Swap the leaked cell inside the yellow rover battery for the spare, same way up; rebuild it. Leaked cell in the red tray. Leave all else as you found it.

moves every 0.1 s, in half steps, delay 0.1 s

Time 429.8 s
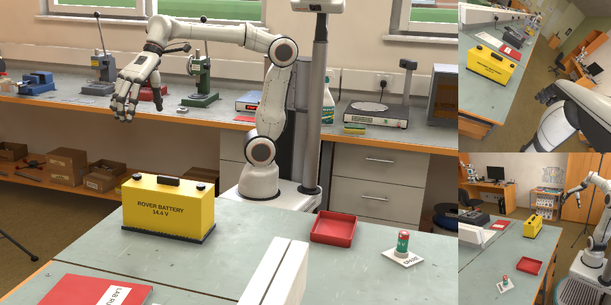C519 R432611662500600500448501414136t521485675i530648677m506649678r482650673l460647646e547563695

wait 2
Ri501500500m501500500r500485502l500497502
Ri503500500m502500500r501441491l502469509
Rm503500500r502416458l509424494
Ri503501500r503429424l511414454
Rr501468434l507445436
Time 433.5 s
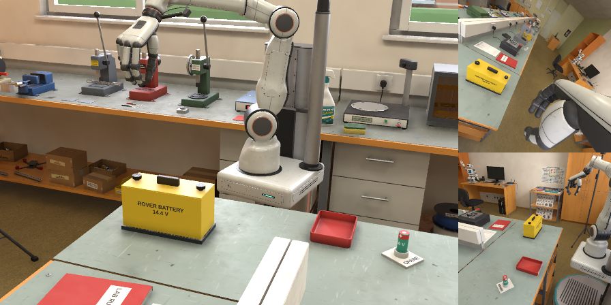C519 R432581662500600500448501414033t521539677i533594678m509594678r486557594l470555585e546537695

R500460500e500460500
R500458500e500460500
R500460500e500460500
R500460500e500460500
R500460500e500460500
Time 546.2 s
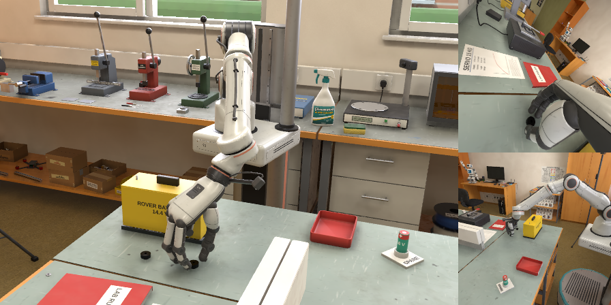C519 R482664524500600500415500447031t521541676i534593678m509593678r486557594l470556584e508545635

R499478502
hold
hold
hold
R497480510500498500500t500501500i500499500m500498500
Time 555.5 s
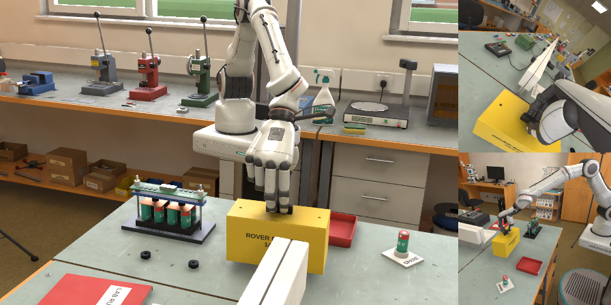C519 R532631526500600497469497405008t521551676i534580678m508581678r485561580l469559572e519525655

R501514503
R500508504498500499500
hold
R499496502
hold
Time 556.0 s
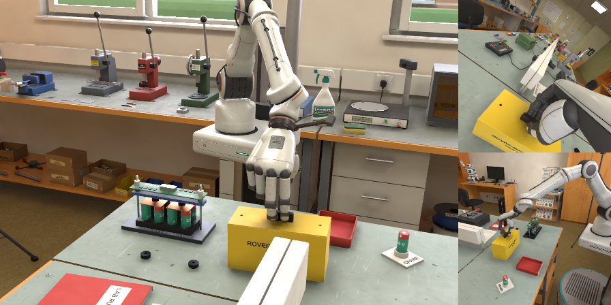C519 R533634526501600496469496405008t521551676i534580678m508581678r485561580l469559572e520526654

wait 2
R498498503
R498502503
R498504503
R501504503t504519494i497488496m500491495
R501502503
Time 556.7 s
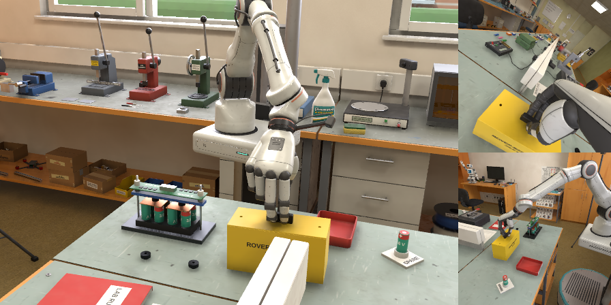C519 R532636526501600496469496405008t521551676i534580678m508581678r485561580l469559572e520526653

R501502503
R498504503
R499496502
hold
hold
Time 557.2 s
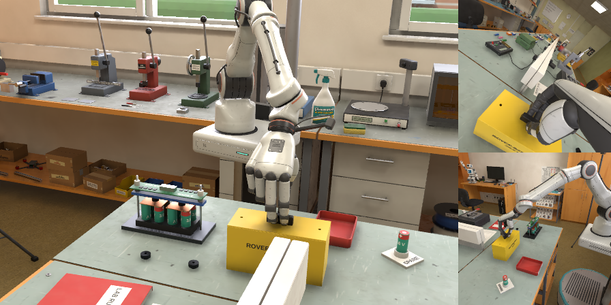C519 R533636526501600496469496405008t522551676i534580678m509581677r485561580l469559572e520526653

hold
R500496504
hold
Rt502516495i498491497m499493497
R499498502t501506499i499496499m500497499
Rt500499500i500501500m500501500
Rt500499500i500501500
Rt500499500i500502500m500502500
Rt500498500i500502500m500502500
Rt500495500i500506500m500505500r500499501l500499501
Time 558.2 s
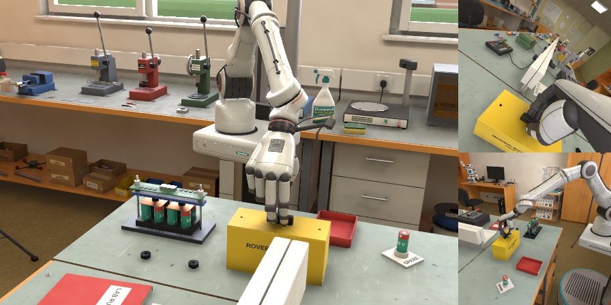C519 R533636526501600496469496405014t521548677i534583679m509583678r485561580l469559572e520526653

Rt500493499i500508499m500506500r500497504l501497504
Rt500496500i500506499r500499504l501497508
Rt500499500r500498509l500500506
Rl501500503
R500494504r500500505l501500502
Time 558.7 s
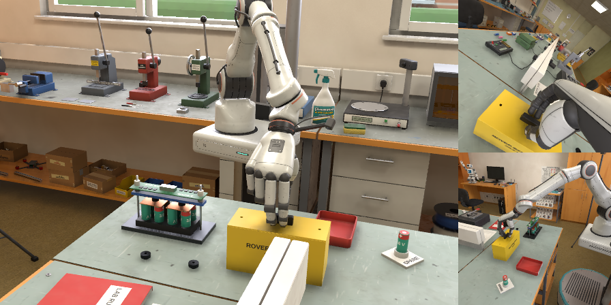C519 R533636526501600496469496405025t521543676i534590678m509589678r486558589l469557580e520526653

R500488504r500500503l501500502
R499482502r500500503l500500502
R499478502l500500502
R499474502r500499502l500500502
R499472502l501499502
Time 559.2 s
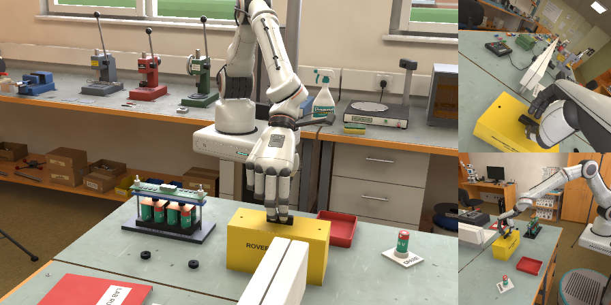C519 R533632526501600496469496405025t521543676i534590678m509589678r486558593l469557583e519525655

R501480503
Rl501499501
hold
R498498503
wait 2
R499496502
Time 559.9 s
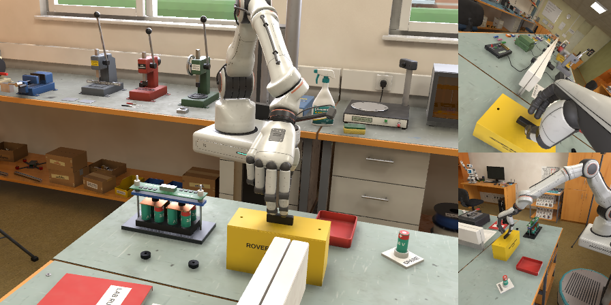C519 R533630526501600496469496405025t521543676i534590678m509589678r486557594l470555584e519524655

hold
R498496503
hold
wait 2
R493486508
R483476513
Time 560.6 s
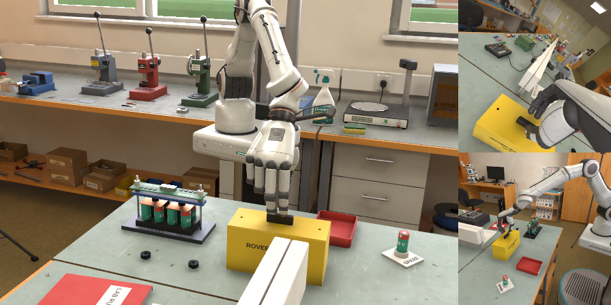C519 R532629527501600496469497405025t521543676i534590678m509589678r486557594l470555584e519524656

R460478528
R438490542502500501500
R419496554
R410496561504500500500
R404494564
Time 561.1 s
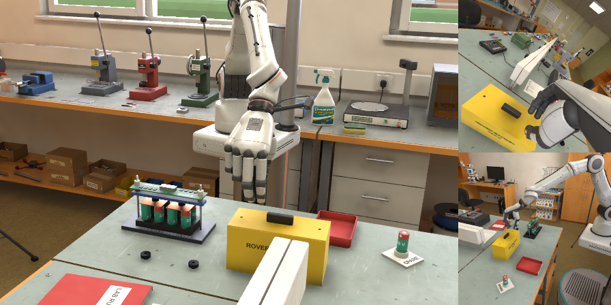C519 R515626538500600497469497405025t521543676i534590678m509589678r486557594l470555584e512517666

R404494564503500502500
R406496565
R407496563504502500500
R404496564
R405496562502500501500
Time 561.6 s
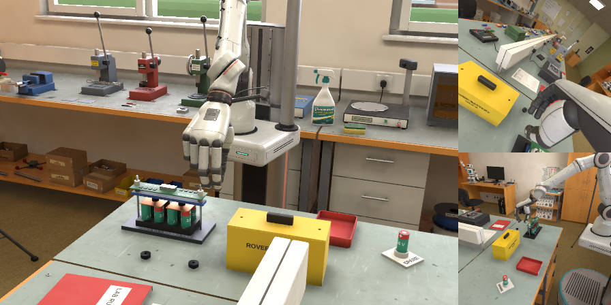C519 R489625556500600499469499405025t521543676i534590678m509589678r486557594l470555584e505511679

R410496561
R414496558
R423498552
R434498545
R448498537
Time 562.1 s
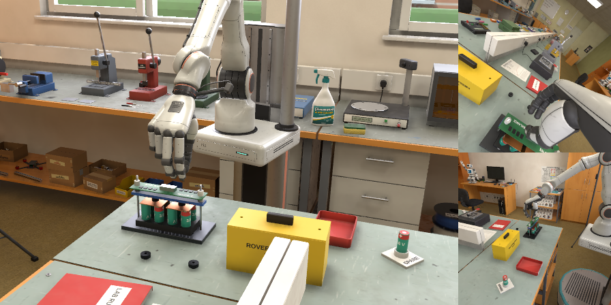C519 R468625570501600499469499405025t521543676i534590678m509589678r486557594l470555584e501508688

R458500528
R473504519
R487510511
R494510506
R498508503
